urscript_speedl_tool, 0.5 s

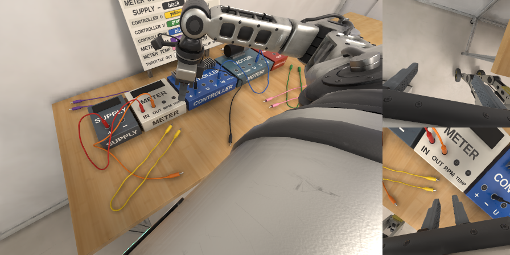R -28 340 376, -18 98 0, 7 1 100, 25. L -487 264 -177, -11 98 17, 83 0 56, 110. Base. Head -43 54. Camera 480, 0 81 58, 100 0 0

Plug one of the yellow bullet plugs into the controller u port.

speedl(in_tool([0.034, -0.056, 0.037, 0.04, -0.43, -0.57]), a=5) # right
rq_move(198) # right
speedl(in_tool([0.000, 0.000, 0.000, 0.00, 0.00, 0.00]), a=5) # left
rq_move(0) # left
set_base([0.000, 0.000, 0.000])
set_head([0.00, 0.00])
